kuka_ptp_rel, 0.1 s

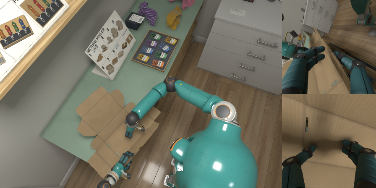R joints 75 36 -67 96 69 -87 -20, 462 -47 870, 11 3 -99, -6 100 2, 68, tips 0 -44 145, 12 41 146, -12 42 146. L joints 32 47 -26 100 109 -75 -49, 385 109 897, -16 -85 -50, -27 52 -81, 19, tips 0 18 144, 12 -19 146, -12 -18 146. Torso joints 484. Base. Camera 218 178 2032, 23 -37 -90, -90 -43 -5

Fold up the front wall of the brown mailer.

R: GRIP(67.2)
L: PTP_REL {A1 -3.15, A2 -0.96, A3 1.82, A4 -0.16, A5 1.16, A6 1.26, A7 -4.41}
L: GRIP(0.0)
L: SET_thumb({thumb_x 0.0, thumb_y -1.2, thumb_z -0.7})
L: SET_middle({middle_x 0.0, middle_y 1.6, middle_z -0.4})
